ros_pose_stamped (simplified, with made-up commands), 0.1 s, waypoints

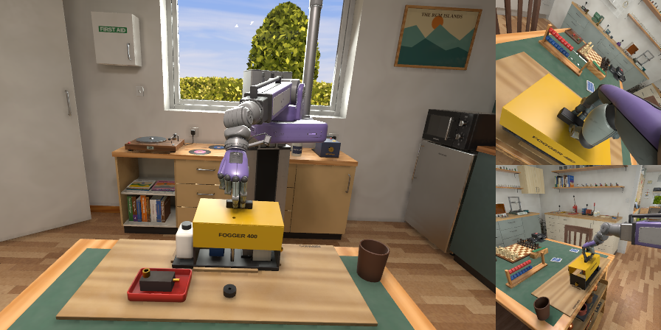R 563 -334 471, -3 0 -100, 96 -29 -3, 11, tips 15 35 122, 24 61 123, 6 61 123, -8 28 65, -17 31 57. Base. Camera 1175 -510 758, -92 29 -28, 29 96 5
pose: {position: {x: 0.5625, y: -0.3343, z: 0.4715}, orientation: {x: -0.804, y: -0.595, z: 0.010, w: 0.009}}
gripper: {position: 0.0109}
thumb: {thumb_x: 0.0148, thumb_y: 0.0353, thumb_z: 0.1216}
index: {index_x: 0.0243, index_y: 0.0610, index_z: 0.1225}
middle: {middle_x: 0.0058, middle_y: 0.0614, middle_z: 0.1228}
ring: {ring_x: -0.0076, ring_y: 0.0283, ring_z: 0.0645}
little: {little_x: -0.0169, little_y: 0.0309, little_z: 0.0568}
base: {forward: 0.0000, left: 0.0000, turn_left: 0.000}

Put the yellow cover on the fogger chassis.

pose: {position: {x: 0.5587, y: -0.3333, z: 0.4474}, orientation: {x: -0.803, y: -0.595, z: -0.015, w: -0.020}}
gripper: {position: 0.0000}
thumb: {thumb_x: 0.0172, thumb_y: 0.0528, thumb_z: 0.1141}
index: {index_x: 0.0213, index_y: 0.0500, index_z: 0.1195}
middle: {middle_x: 0.0054, middle_y: 0.0516, middle_z: 0.1186}
ring: {ring_x: -0.0078, ring_y: 0.0284, ring_z: 0.0640}
little: {little_x: -0.0164, little_y: 0.0304, little_z: 0.0582}
base: {forward: 0.0002, left: -0.0001, turn_left: 0.000}
